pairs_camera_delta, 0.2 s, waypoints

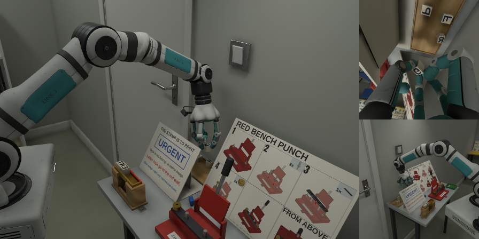R 105 89 1059, 13 98 15, 99 -12 -11, 20, tips 0 -23 152, 25 -8 108, 8 13 148, -9 13 148, -26 -9 108. Base. Camera 687, 2 -90 -44

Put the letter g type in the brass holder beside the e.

position x=-29 y=-39 z=-27 rotation rx=-1.4 ry=-7.4 rz=-1.0 grip=-15 thumb thumb_x=+0 thumb_y=+11 thumb_z=-4 index index_x=+0 index_y=+0 index_z=+0 middle middle_x=-3 middle_y=-7 middle_z=-4 ring ring_x=+3 ring_y=-6 ring_z=-3 little little_x=+0 little_y=+0 little_z=+1 | base forward=+0 left=+0 turn_left=+0.0
